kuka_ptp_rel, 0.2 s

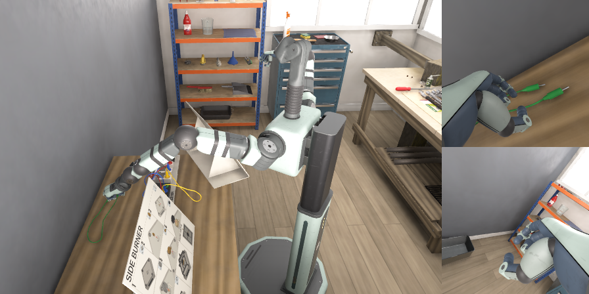R joints 157 43 -52 53 -53 -34 12, 492 -622 1181, 33 25 -91, 90 -37 22, 11, tips 15 23 91, 15 56 92, 5 37 62, -9 33 55. L joints 120 36 -10 69 -6 -6 14, 618 511 902, 24 -25 -94, -73 -68 0, 10, tips 15 -23 91, 14 -56 92, 5 -36 63, -9 -34 56. Torso joints 722. Base. Camera -336 1129 1839, 46 -70 -55, -84 -54 -1

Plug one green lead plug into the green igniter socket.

R: PTP_REL {A1 0.04, A2 -0.03, A3 -0.04, A4 0.05, A5 -0.01, A6 0.02, A7 -0.01}
R: GRIP(10.7)
L: PTP_REL {A1 -2.42, A2 -0.08, A3 1.06, A4 -1.64, A5 -0.07, A6 0.23, A7 0.67}
L: GRIP(10.8)
